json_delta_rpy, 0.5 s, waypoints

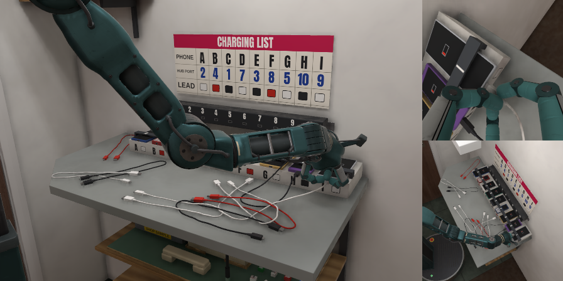R 668 -90 53, 48 16 -86, -80 -32 -50, 7, tips 0 6 128, 13 8 138, -13 7 138. Base. Camera -127 -645 491, 57 76 -33, 79 -61 -3

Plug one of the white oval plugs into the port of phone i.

{"arm": {"position": {"x": 9.4, "y": 4.0, "z": 3.2}, "rotation": {"roll": 5.0, "pitch": -13.3, "yaw": -0.5}, "grip": 0.00, "thumb": {"thumb_x": 0.0, "thumb_y": 1.5, "thumb_z": -0.5}, "index": {"index_x": -23.0, "index_y": -13.5, "index_z": -20.5}, "middle": {"middle_x": 23.0, "middle_y": -13.0, "middle_z": -20.5}}}
